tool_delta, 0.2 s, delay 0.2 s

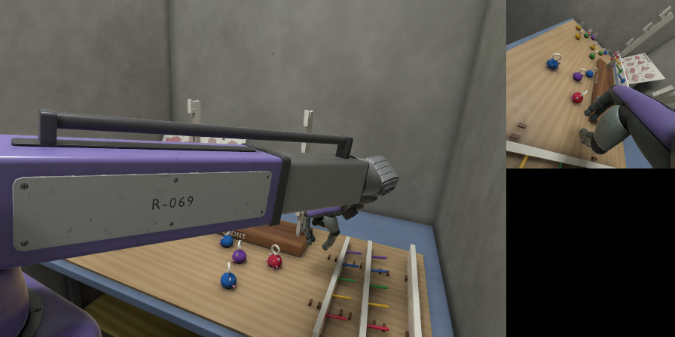R 176 395 672, 6 100 8, -78 0 63, 24, tips 15 28 121, 23 67 123, 6 67 122, -9 31 78, -18 32 70. Base. Camera 515, 1 30 95, 100 -4 0

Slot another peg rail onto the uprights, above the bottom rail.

R497449541498501473501t500500500i501501500m500500500r500500499l500500501 B500500500
